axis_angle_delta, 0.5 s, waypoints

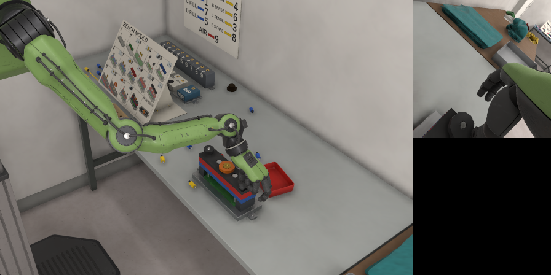R 508 -564 120, -1 0 -100, 22 -98 -1, 54, tips 11 11 124, 24 80 126, 6 80 125, -10 40 66. Base. Camera -231 -1293 1085, 49 63 -60, 80 -60 2

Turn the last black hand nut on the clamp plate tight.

position: 1.3 1.9 0.1; rotation: 0.02 -0.01 1.00 4.9; gripper: 5.6; thumb: 0.8 -0.1 0.1; index: 0.0 0.0 0.0; middle: 0.0 0.0 0.0; ring: 0.0 0.0 0.0
base: 0.0 0.0 0.0
